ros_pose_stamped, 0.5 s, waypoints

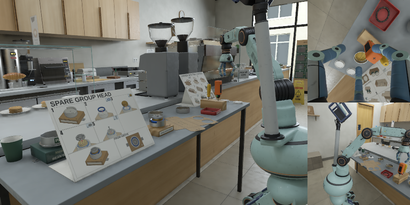R 445 -330 275, -4 0 -100, 97 25 -4, 66, tips 0 -41 146, 35 20 146, -36 21 146. Base. Camera -464 1161 400, 75 -64 -19, -65 -76 -3
pose: {position: {x: 0.4448, y: -0.3304, z: 0.2749}, orientation: {x: -0.610, y: -0.792, z: 0.014, w: 0.015}}
gripper: {position: 0.0661}
thumb: {thumb_x: 0.0000, thumb_y: -0.0407, thumb_z: 0.1465}
index: {index_x: 0.0353, index_y: 0.0205, index_z: 0.1462}
middle: {middle_x: -0.0359, middle_y: 0.0209, middle_z: 0.1462}
base: {forward: 0.0000, left: 0.0000, turn_left: 0.000}

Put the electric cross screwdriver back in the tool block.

pose: {position: {x: 0.4427, y: -0.3312, z: 0.2754}, orientation: {x: -0.610, y: -0.792, z: 0.016, w: 0.017}}
gripper: {position: 0.0659}
thumb: {thumb_x: 0.0000, thumb_y: -0.0402, thumb_z: 0.1457}
index: {index_x: 0.0351, index_y: 0.0204, index_z: 0.1459}
middle: {middle_x: -0.0358, middle_y: 0.0208, middle_z: 0.1462}
base: {forward: 0.0000, left: -0.0002, turn_left: 0.000}
